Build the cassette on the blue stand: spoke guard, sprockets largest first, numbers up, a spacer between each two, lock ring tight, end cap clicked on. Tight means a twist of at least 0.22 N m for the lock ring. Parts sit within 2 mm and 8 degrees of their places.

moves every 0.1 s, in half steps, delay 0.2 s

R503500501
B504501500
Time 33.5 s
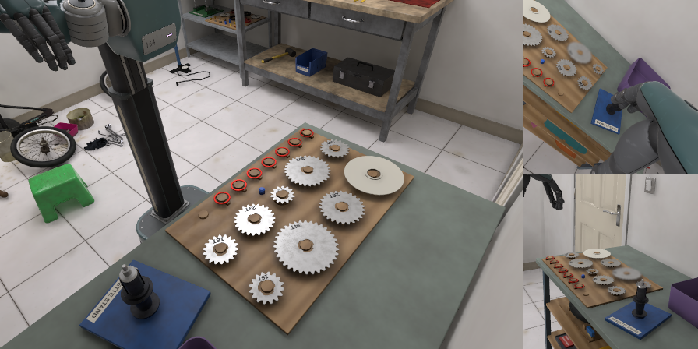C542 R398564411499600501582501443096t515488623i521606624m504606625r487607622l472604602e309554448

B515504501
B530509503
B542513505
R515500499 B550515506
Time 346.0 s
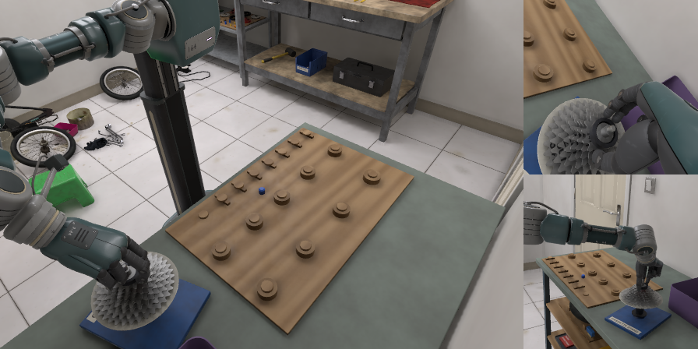C542 R436629335504600505599496485045t515517625i523576626m506577626r490540566l478539560e371569402

R496498506498492501500
hold
Rt500502500i500498500m500498500
R499500503t500506500i500494500m500494500
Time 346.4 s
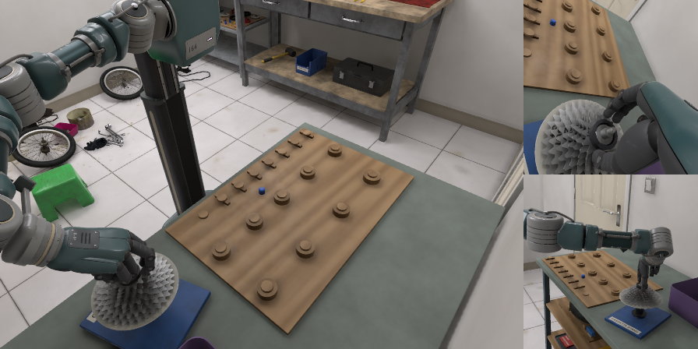C542 R436629335505600505595493529045t515517625i523576626m506577626r490540566l478539560e380575397

R497500504
R494500505t500505500i500499500m500497500
Rt500502499i500497499m500498499
Rt501505499i500495499m500495498r500500498l501501498
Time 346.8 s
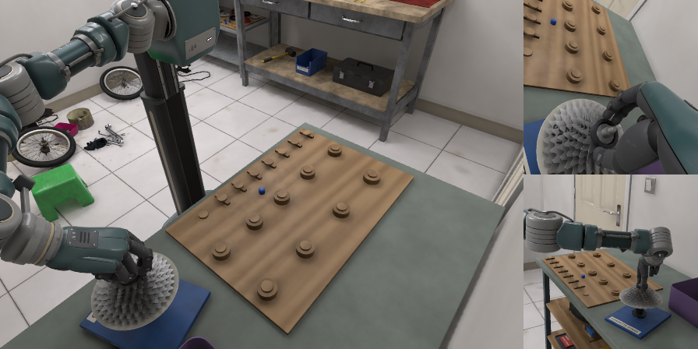C542 R436629335505600505595494529039t515520625i524573626m507574626r490540566l478539560e380575397

Rr500500497
Rr500500497l501500497
Rr500500497l500500498
Ri499495499r500500497l500500498
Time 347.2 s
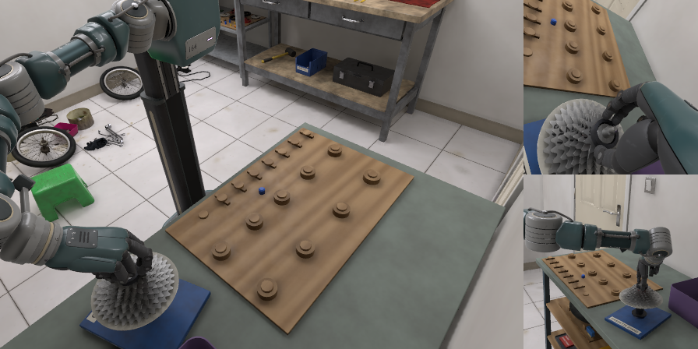C542 R436629336505600505595494529036t515523624i524573626m506574626r490540563l479539557e380575397

Rl500500498
hold
Rr500501498l500501498
hold
R496502502501518502500t501515497i499490498m500490497
R496502502504546503500t503527492i498483496m499484495r500501500
R495502503504562505500t504535486i498479494m499480492r500501499l500501499
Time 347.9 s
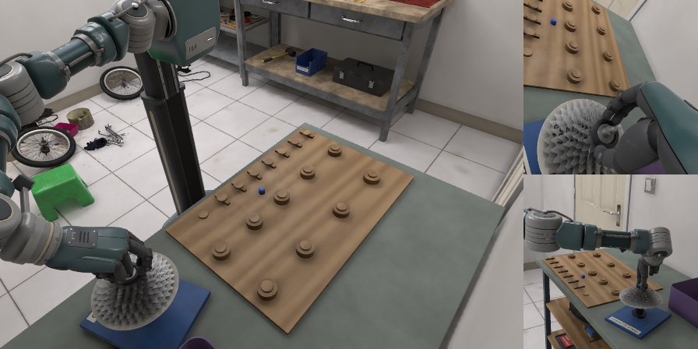C542 R436629336505600505596494528036t515523624i524573625m507574626r490541559l478540554e380575397

R494502501504568505500t505533488i498481495m499480493r500501498l500501498
R496504500504570505500t506530489i497482495m499481493
R497510499504570505500t504522492i497487496m499484495r500501498
R495508498502556504500t504517494i497490497m499486496
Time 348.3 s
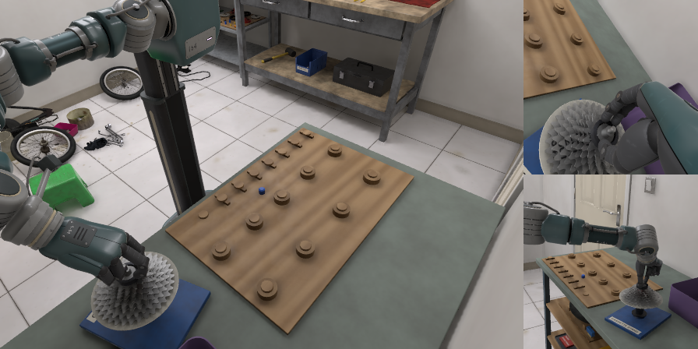C542 R436629336505600505600495492025t514531622i525568625m507573625r490542558l478541553e370569403

R495506498502538504500t503512497i498493498m499489497l500500499
R495506498502528504500t503507498i498495499m499492498r499501499
R494506496502526504500t503503499i498497499m499494498
R492506497502524504500t503501500i498499500m499495499
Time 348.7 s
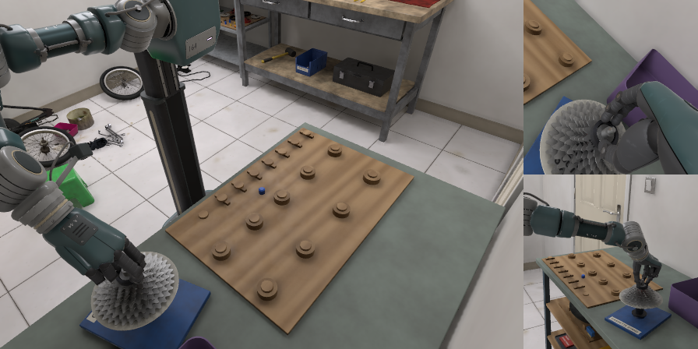C542 R436628336506600505588498453025t513531623i525567625m507572625r490543556l478541551e365562407

R493504499502524504500
R494504501502524504500t502505499i499496499m500494499
R495504503502524504500i499496499
R495504503502524504500
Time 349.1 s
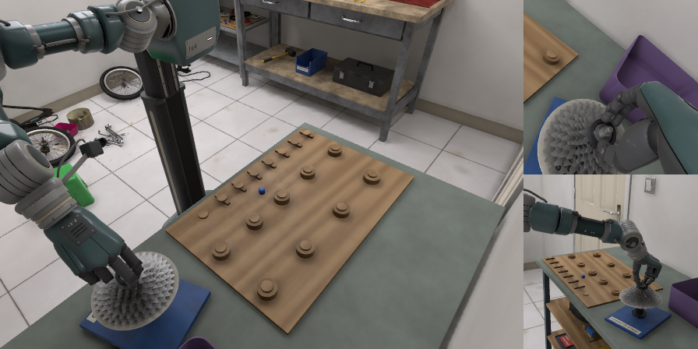C542 R436628336506600506580499440025t514530623i524568625m506571625r489543556l478541551e364560409

R495504503502524504500
R495504503502524504500
R495504503502526504500t503505499
R495504504502538504500t503504499i499496499
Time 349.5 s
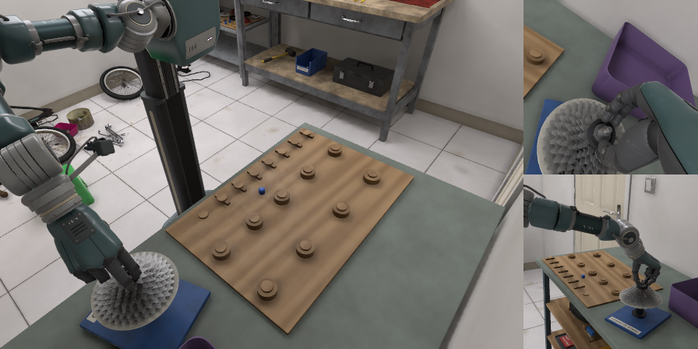C542 R436628335506600505571500429025t513530623i524568625m507571625r489543556l478541551e364557409

R495504504504554505500i498497499
R496504506504564505500t503503499
R495504504505568506500m499497499
R495504504505570506500i499497500
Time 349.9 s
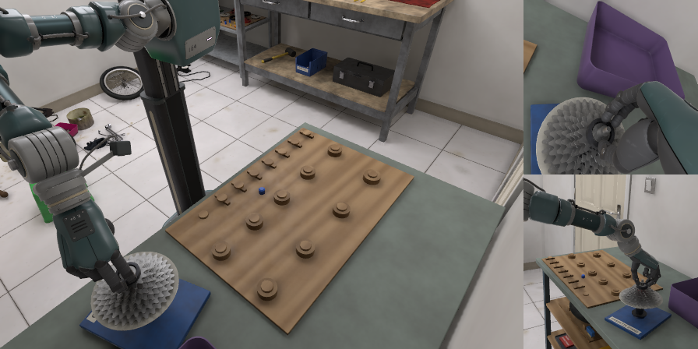C542 R436628335506600505550502413024t513530623i524568625m507570625r489543556l478541551e365553410

R497504504504570505500t502505499m500496499
R497504504504568505500t502505499i499496499
R498504505504568505500t500491502i500502501m500502501r500499502l501499502
R499498503500494500500t500491503m500502502r501497507l501498506
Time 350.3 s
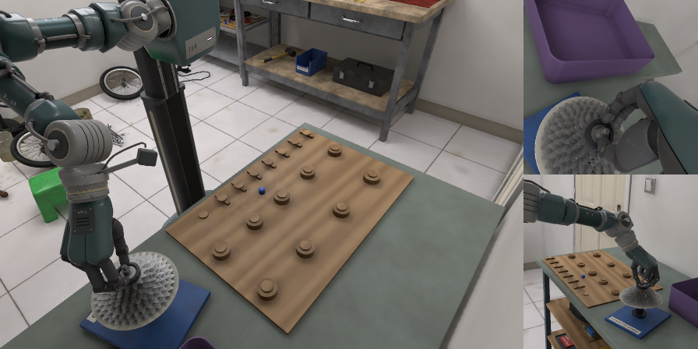C542 R436628335506600505498505400019t515533622i524566624m506567624r489543556l478541551e368555407

Rt500491502l501498506
Rt500498501i501504502
Ri500501500m500499500r500500502
Rr500500502l500500502
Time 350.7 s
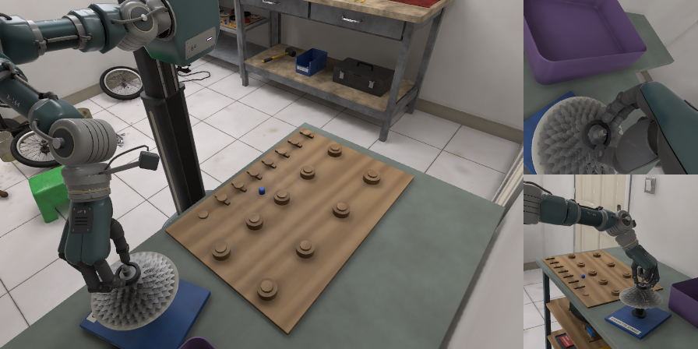C542 R435628335506600505494505400030t515524625i524568625m506569626r490540562l479539556e368556406

Rm500500499
R500498504500496500500t500494500i500506500m500506500r500500502l500500502
R500498504497488499500t500493500i500507500m500508500
R499498503497484499500
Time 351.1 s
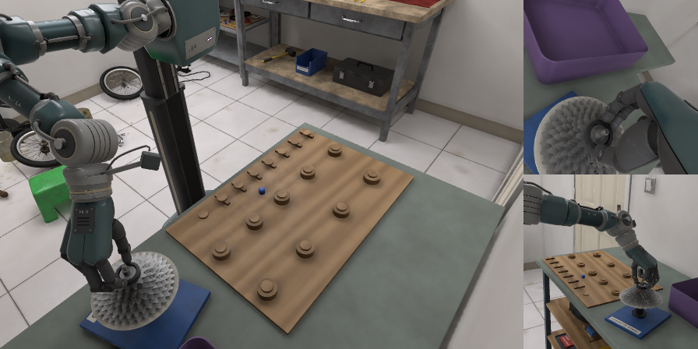C542 R436628335506600505495506400030t515524625i524569625m506568625r490540564l478539559e368556406

R499498503500484500500
R501498502500490500500
R501498502500496500500
hold
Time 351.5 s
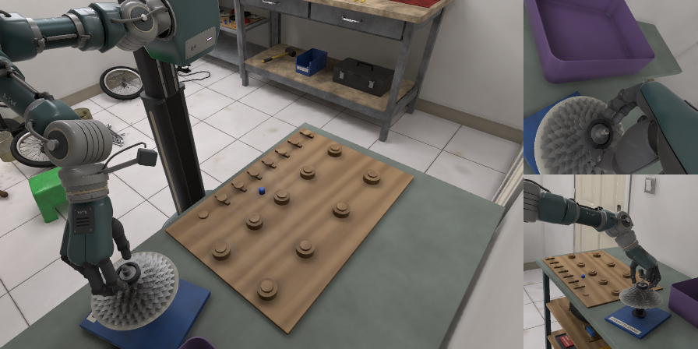C542 R436628335505600506505505400043t515518625i524576625m506576626r490541565l478539559e368554407

hold
R500498504497468499500
R500498504496438497500
R496496502496426495500
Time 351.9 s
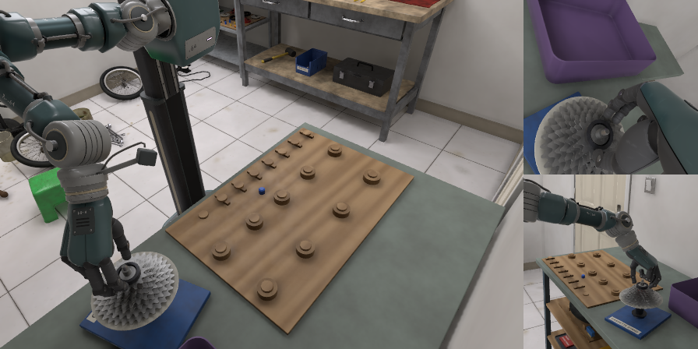C542 R436628335505600506508505400044t515518625i524576625m506576626r490541565l478539559e368554407

R498496501495430494500
R498496501493434495500
R499498503494434496500
R502498504496432495500
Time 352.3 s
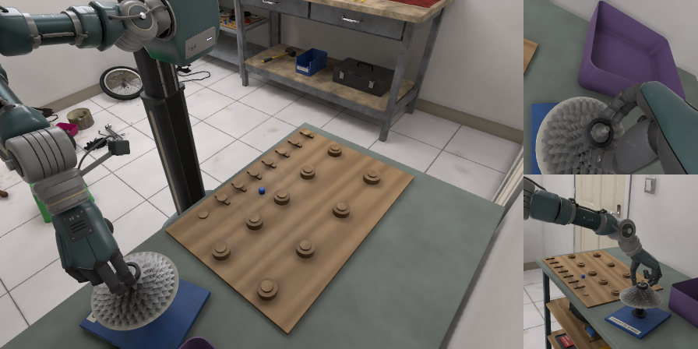C542 R435628335505600506555502417044t515518625i524576625m506576626r490541565l478539559e365552410

R504498505496428495500
R503498505494420496500
R502498504493410495500
R501498502492402493500
